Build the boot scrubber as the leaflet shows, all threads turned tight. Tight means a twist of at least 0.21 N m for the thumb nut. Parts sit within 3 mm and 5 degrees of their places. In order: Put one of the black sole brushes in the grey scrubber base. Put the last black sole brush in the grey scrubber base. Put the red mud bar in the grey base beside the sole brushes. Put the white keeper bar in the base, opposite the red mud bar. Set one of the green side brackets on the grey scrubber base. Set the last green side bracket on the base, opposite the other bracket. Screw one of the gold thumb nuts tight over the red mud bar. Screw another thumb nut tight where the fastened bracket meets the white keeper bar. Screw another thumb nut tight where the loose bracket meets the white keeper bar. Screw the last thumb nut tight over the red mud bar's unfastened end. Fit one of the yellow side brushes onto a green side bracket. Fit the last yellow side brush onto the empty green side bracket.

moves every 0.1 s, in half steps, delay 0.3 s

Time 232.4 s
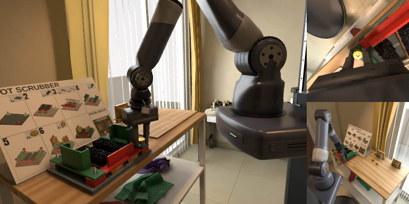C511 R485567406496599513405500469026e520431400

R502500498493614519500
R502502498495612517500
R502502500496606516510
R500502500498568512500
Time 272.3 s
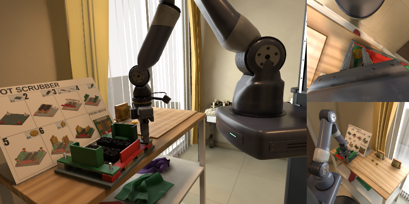C511 R489567413501600500516500401026e520431409

R507500495498610498500
R505500495498610498500
R505500495498604500500
R505500495498566500500
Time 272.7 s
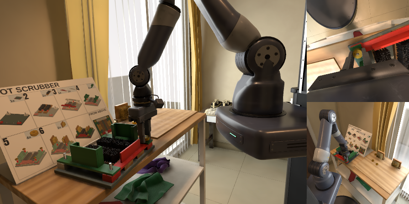C511 R489567413501600500439500421026e520431409

R503500492498526500500
hold
R503500492
R503500492498502500500
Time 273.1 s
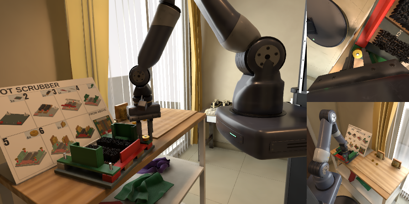C511 R489567413501600500405501469026e521431409

R503500492498524500500
R503500492498548500500
R503500492498558500500
R503500492498556500500
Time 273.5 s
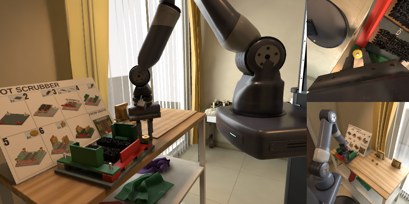C511 R489567413501600500403501477026e521431409

R501500492498534500500
R501500492498512500500
hold
hold
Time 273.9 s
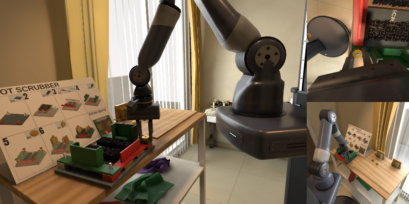C511 R489567413501600500401501512026e521431409

R501500492500546500500
R501500492500584500500
R501500494500564500500
hold
